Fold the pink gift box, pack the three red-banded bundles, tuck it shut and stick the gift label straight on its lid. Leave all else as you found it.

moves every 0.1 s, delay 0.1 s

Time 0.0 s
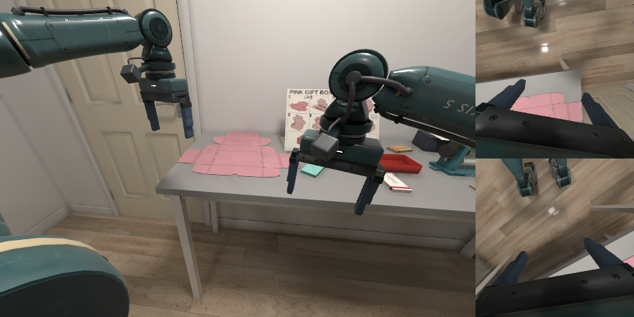C528 R541556314500600501412500548110e595519264 L458535356500600500412500547110e408497301 E528528

hold
R500499500 L500498500
R500495500e500495500 L500495500e500495500
R500489500e500489500 L500489500e500489500
R500484500e500483500 L500484500e500483500
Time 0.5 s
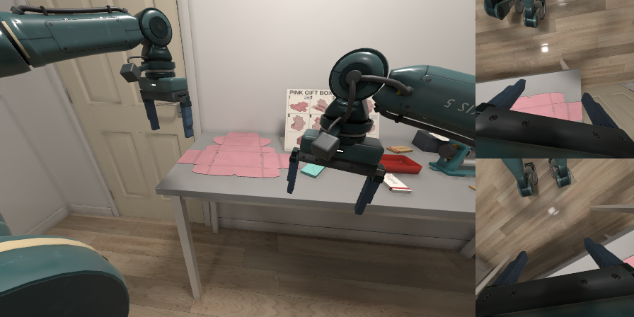C528 R541555314500600501412500548110e595519264 L458535356500600500412500547110e408497301 E528528

R500480500e500480500 L500480500e500480500
R500476500e499478500 L500476500e501478500
R500475500e499478500 L500475500e501478500
R500476500e499478500 L500476500e501478500
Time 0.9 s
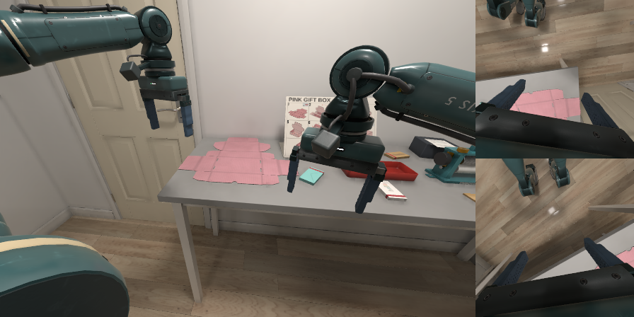C528 R541554314500600501412500548110e595518264 L457534356500600500412500547110e409496301 E528528

R500478500e500478500 L500479500e500479500
R500479500e500478500 L500479500e500479500
R500479500e500479500 L500479500e500479500
R500480500e500480500 L500480500e500479500
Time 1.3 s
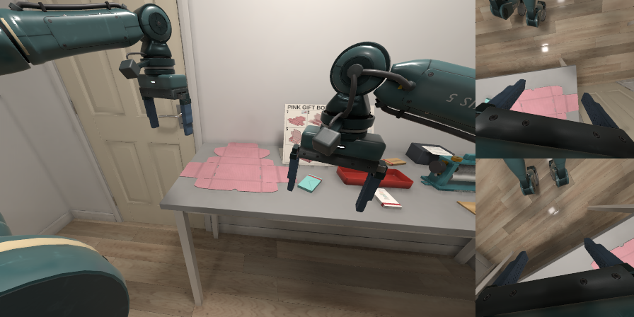C528 R541554314500600501412500548110e595519264 L457533356500600500412500547110e409497301 E528528

R500480500e500479500 L500480500e500479500
R500481500e500480500 L500481500e500480500
R500479500e500480500 L500479500e500480500
R500480500e500480500 L500480500e500480500
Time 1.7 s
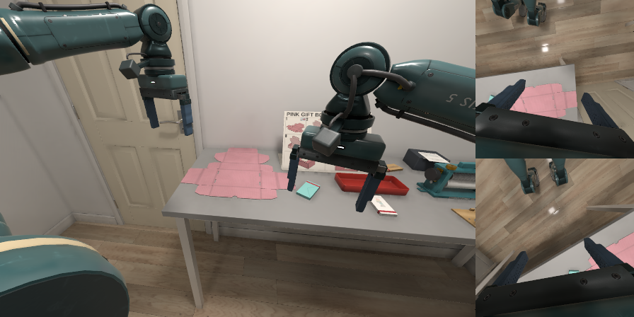C528 R541554314500600501412500548110e595518264 L457533356500600500412500547110e409496301 E528528

R500480500e500480500 L500480500e500480500
R500481500e500480500 L500481500e500480500
R500481500e500480500 L500481500e500480500
R500481500e500480500 L500481500e500480500
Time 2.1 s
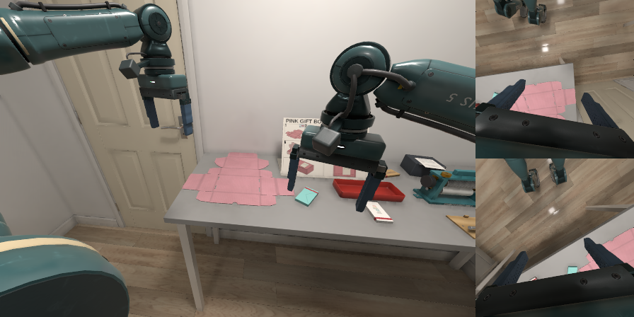C528 R541554314500600501412500548110e595518264 L457534356500600500412500547110e409496301 E528528

R500480500e500480500 L500480500e500480500
R500480500e500480500 L500480500e500480500
R500480500e500480500 L500480500e500480500
R500481500e500481500 L500481500e500481500
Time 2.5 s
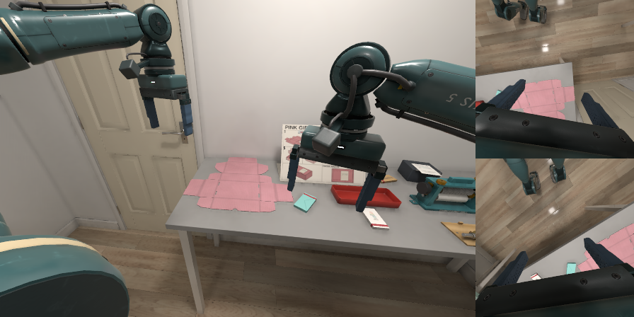C528 R541554314500600501412500548110e595518264 L457534356500600500412500547110e409496301 E528528

R500482500e500482500 L500482500e499481500
R500485500e501483500 L500485500e498482501
R500490500e502487500 L500490500e498487501
R500496500
